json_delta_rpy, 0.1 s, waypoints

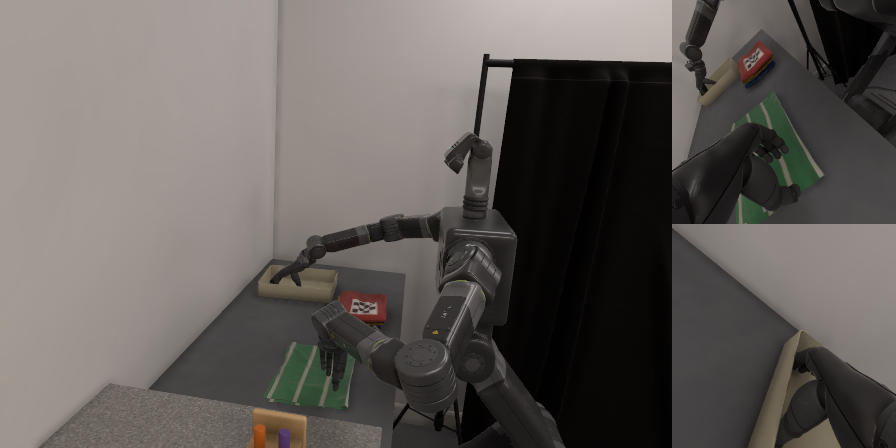R 608 -377 21, 0 0 -100, 100 -1 0, 96, tips 15 -12 123, 21 106 124, 4 106 125, -13 107 122, -28 104 102. L 313 220 68, 0 11 -99, -3 99 11, 47, tips 15 -16 125, 21 -78 126, 4 -78 125, -12 -78 122, -27 -80 109. Base. Camera 178 1270 760, 15 -96 -26, -98 -17 6

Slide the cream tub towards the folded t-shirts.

{"right": {"position": {"x": 0.1, "y": 22.4, "z": -0.1}, "rotation": {"roll": -0.1, "pitch": -0.1, "yaw": 0.6}, "thumb": {"thumb_x": 0.3, "thumb_y": -0.4, "thumb_z": 0.0}, "index": {"index_x": 0.6, "index_y": 1.0, "index_z": 0.0}, "middle": {"middle_x": 0.0, "middle_y": -0.9, "middle_z": 0.6}, "little": {"little_x": 0.1, "little_y": 0.2, "little_z": 0.0}}, "left": {"position": {"x": -1.1, "y": -0.3, "z": 0.5}, "rotation": {"roll": 0.0, "pitch": 0.0, "yaw": 0.5}, "grip": 0.49, "thumb": {"thumb_x": 0.0, "thumb_y": -0.6, "thumb_z": -0.1}, "index": {"index_x": 0.0, "index_y": -0.2, "index_z": 0.0}, "middle": {"middle_x": 0.5, "middle_y": 0.5, "middle_z": -0.2}, "ring": {"ring_x": 0.0, "ring_y": -0.2, "ring_z": 0.0}, "little": {"little_x": -0.3, "little_y": 1.2, "little_z": 0.2}}, "base": {"forward": 0.5, "left": -0.2, "turn_left": 0.0}}
